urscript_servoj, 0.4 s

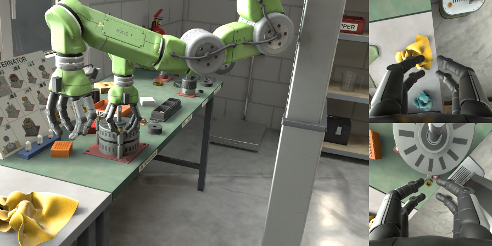R joints -38 0 39 62 136 125 -44, 428 73 116, 0 0 -100, -78 -62 0, 23, tips 19 -19 146, 18 20 147, -18 19 146, -18 -19 146. L joints 34 -32 92 47 52 -138 9, 393 412 241, 0 0 -100, -99 17 0, 23, tips 18 20 147, 18 -20 147, -18 -19 147, -18 19 147. Torso joints 781. Base. Camera -106 1170 614, 27 -90 -36, -95 -31 8
servoj([-0.6630, -0.0078, 0.6823, 1.0738, 2.3767, 2.1747, -0.7686]) # right
rq_move(208) # right
set_thumb([0.019, -0.019, 0.146]) # right
set_index([0.018, 0.020, 0.147]) # right
set_middle([-0.018, 0.019, 0.146]) # right
set_ring([-0.018, -0.019, 0.146]) # right
servoj([0.5970, -0.5510, 1.6104, 0.8260, 0.9157, -2.4140, 0.1510]) # left
rq_move(208) # left
set_thumb([0.018, 0.020, 0.147]) # left
set_index([0.018, -0.020, 0.147]) # left
set_middle([-0.018, -0.019, 0.147]) # left
set_ring([-0.018, 0.019, 0.147]) # left
set_torso([0.781])
set_base([0.000, 0.000, 0.0000])

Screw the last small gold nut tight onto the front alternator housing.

servoj([-0.6406, -0.1047, 0.8120, 1.0267, 2.4025, 2.1448, -1.6628]) # right
rq_move(209) # right
set_index([0.018, 0.020, 0.146]) # right
set_ring([-0.018, -0.020, 0.146]) # right
set_thumb([0.018, 0.020, 0.146]) # left
set_index([0.018, -0.019, 0.147]) # left
set_ring([-0.018, 0.019, 0.146]) # left
set_base([0.000, 0.000, 0.0001])
